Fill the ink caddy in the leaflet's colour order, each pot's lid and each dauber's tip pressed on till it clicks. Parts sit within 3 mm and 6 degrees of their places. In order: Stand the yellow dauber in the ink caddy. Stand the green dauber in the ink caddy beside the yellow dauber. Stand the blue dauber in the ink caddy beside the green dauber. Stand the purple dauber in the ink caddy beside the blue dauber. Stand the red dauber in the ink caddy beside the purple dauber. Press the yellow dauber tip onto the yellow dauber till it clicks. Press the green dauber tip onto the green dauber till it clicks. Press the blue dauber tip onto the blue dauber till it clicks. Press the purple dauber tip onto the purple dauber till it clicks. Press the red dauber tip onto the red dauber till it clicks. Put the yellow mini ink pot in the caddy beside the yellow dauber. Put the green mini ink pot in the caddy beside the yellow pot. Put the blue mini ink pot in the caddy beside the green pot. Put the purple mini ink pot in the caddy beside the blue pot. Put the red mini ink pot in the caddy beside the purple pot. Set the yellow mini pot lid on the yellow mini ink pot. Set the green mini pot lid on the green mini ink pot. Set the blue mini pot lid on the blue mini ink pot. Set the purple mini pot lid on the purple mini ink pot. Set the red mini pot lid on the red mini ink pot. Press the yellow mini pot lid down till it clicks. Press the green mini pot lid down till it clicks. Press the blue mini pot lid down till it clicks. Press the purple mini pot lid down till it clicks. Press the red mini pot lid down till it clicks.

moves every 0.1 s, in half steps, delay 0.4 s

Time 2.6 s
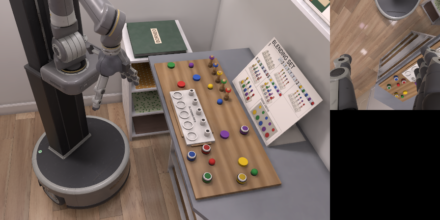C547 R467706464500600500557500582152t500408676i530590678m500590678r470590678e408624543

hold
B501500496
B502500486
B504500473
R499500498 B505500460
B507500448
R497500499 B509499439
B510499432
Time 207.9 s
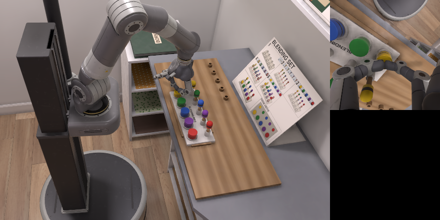C547 R531762528496600503429495570000t500488658i530624658m500508660r470623659e479632469

R498512501i500495504r500492506
R498498501i500495503r500493505
R498484501i500494504r500493505
R498472501t500516491m500472480r500493504
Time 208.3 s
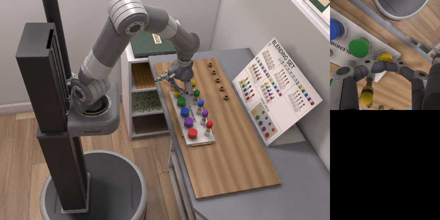C547 R531763528497600503429496570000t500489653i530616665m500506656r470619662e481633470

R500476500t500516490i500494504m500471479r500495503
Rm500471478r500498501
R502500499r500496502
Ri500499500
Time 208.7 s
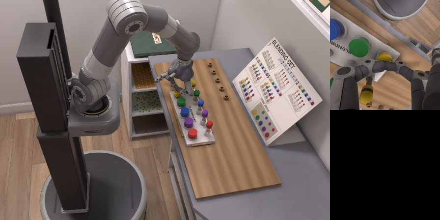C547 R531762528496600503429495570000t500490655i530609669m500506658r470610669e479632470

Rr500496502
Rt500516489m500472478r500496502
R500500500t500512492i500492504m500477483r500492504
Rt500508494m500482487r500491504
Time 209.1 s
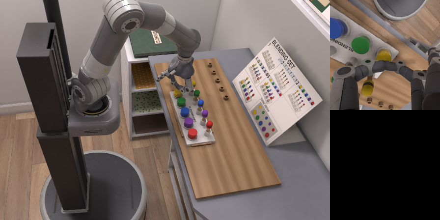C547 R531759528496600503429495570000t500490656i530604673m500506659r470605672e477631470

Rt500505496i500491504m500487491r500491504
Rt500501498i500491504m500493495r500491504
Rt500498500i500491504m500500499r500491503
Rt500496501i500496501m500503500r500498500
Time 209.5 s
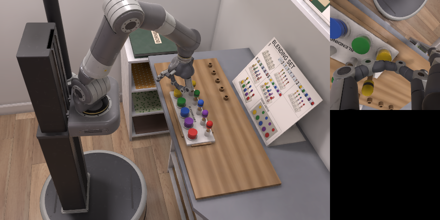C547 R531759528496600503429495570000t500490656i530602673m500506659r470599675e477631470

R505496479i500506497r500509496
R512490448i500514493r500517493
R516494431t500507496i500517492m500488492r500518491
R517504433t500515491i500511494m500477484r500510494
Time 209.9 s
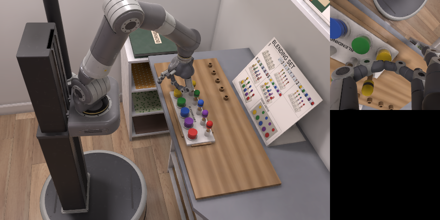C547 R531759528496600503429495570000t500487656i530591679m500506659r470588680e477631470

R512516454t500519488i500501499m500473479r500501499
R505526481t500513492i500491504m500481486r500491504
R501528497t500509495m500486491r500491504
R498522501t500504497i500491504m500491495r500491504
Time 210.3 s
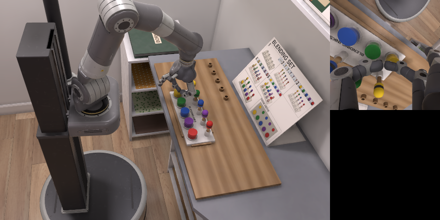C547 R533757519496600504429495570000t500485656i530600674m500507658r470601674e473630467

R498516501t500500499i500491504m500497498r500491504
R498520501t500497501i500491504m500503501r500491504
R500522500t500505498i500497502m500491495r500497502
R497522499t500513495i500504498m500480488r500504499
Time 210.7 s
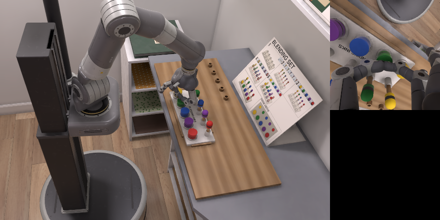C547 R535762513496600504429495570000t500488655i530598675m500504656r470598674e475632464

R498512501t500515494m500476485
R498498501t500515495m500476487r500504498
R498484501t500516494i500502499m500476486
R498472501m500475484
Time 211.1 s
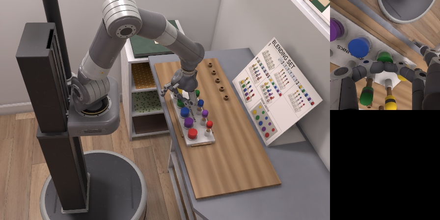C547 R535763513497600503429496570000t500487652i530589679m500505654r470589678e476632464

R498472501t500516491m500474482
Rt500517490m500474481
hold
Rm500473480
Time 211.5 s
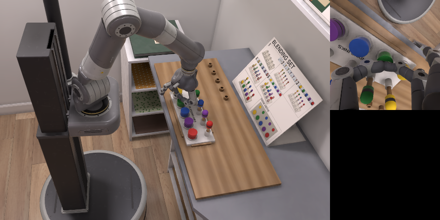C547 R535762513497600503429495570000t500488654i530594676m500504656r470594676e475631465

Rt500513492i500492503m500478485r500492503
R505496481t500509494i500491503m500483489r500491503
R514490449t500506497i500491503m500488493r500491503
R516494431t500502498i500491503m500494496r500491503
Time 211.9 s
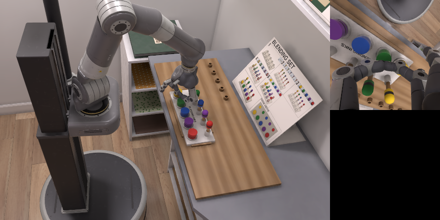C547 R534758513496600503429495570000t500489655i530595676m500505657r470595676e472630466

R515506434t500498500i500492503m500500499r500491503
R512518454t500496501i500503500m500503501r500503500
R505524481i500515495m500503501r500515495
R501526497i500521492r500521491
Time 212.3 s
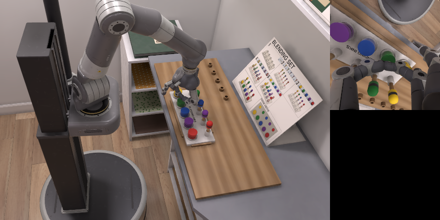C547 R536757508496600503429495570000t500488656i530587679m500505658r470587679e470630464

R499522503t500508496i500520491m500489493r500520490
R498518501t500515491i500511494m500477483r500512494
R498524501t500519490i500501499m500473480r500502499
R496522501m500475483r500495503
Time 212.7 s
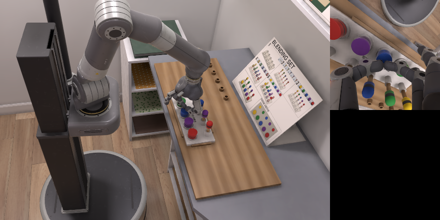C547 R538761498496600504429494570000t500485656i530587679m500507658r470587680e471631460

R496520501t500516493i500494503r500492504
R496512501i500493503r500493503
R496500501i500494503r500495502
R496486501t500516493i500496502m500474484
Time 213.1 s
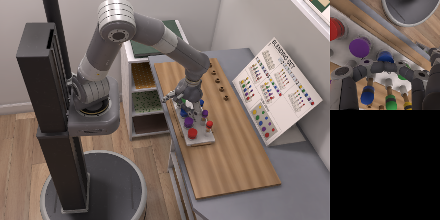C547 R539763498497600503429496570000t500488652i530604672m500505654r470605671e473632459

R496472501t500517492i500498501m500474483r500498501
R498472501m500473481
Rt500518490
Ri500499500m500472479
